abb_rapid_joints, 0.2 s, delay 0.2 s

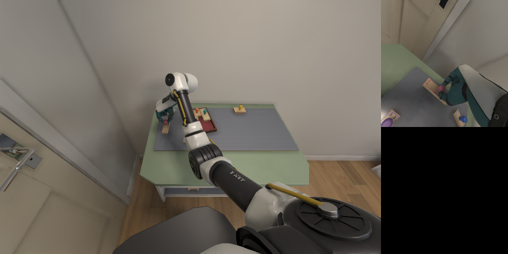R joints 48 -2 78 35 -106 -58, 591 -115 106, 0 0 -100, 29 96 0, 4, tips 15 34 124, 15 62 126, 7 44 66, -10 40 59, -21 40 53. Torso joints 306. Base. Camera 99 -33 622, 60 -26 -76, -38 -93 2
MoveAbsJ [47.9,-1.7,78.0,35.2,-105.7,-57.6], vmax, fine, tool0;
g_MoveTo 4.3;
Set_thumb [14.6,34.0,124.3];
Set_index [15.2,62.4,125.9];
Set_middle [6.9,44.2,66.2];
Set_ring [-9.8,40.0,58.8];
Set_little [-21.2,40.1,52.9];
Set_torso [305.7];
Set_base [0.0,0.0,0.0];

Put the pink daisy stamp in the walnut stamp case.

MoveAbsJ [39.9,5.5,95.2,33.8,-103.2,-36.1], vmax, fine, tool0;
g_MoveTo 0.0;
Set_thumb [15.1,42.3,122.5];
Set_index [16.2,53.4,123.5];
Set_middle [6.9,45.3,63.1];
Set_ring [-9.8,41.5,57.3];
Set_little [-21.2,41.2,51.4];
Set_base [-0.1,-0.2,0.0];
